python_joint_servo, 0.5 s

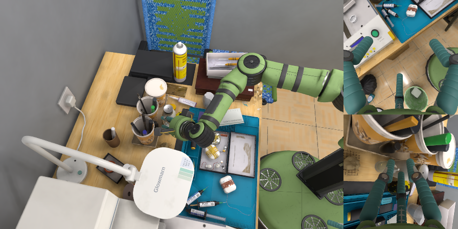R joints 73 66 -82 88 -144 94 15, 504 -574 94, 11 -74 -66, 9 -66 75, 26. L joints 56 42 -43 132 -102 73 18, 417 11 220, 28 -72 -63, -88 -45 13, 102. Torso joints 622. Camera 712 -207 949, -25 -39 -88, -81 59 -3
right.servo_j([1.266, 1.157, -1.431, 1.528, -2.508, 1.636, 0.265])
right.gripper.move(0.026)
left.servo_j([0.978, 0.734, -0.744, 2.307, -1.782, 1.266, 0.308])
left.gripper.move(0.102)
torso.move(0.622)

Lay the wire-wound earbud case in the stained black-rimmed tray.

right.servo_j([1.310, 1.176, -1.403, 1.599, -2.486, 1.712, 0.260])
left.servo_j([0.978, 0.735, -0.743, 2.308, -1.782, 1.265, 0.308])
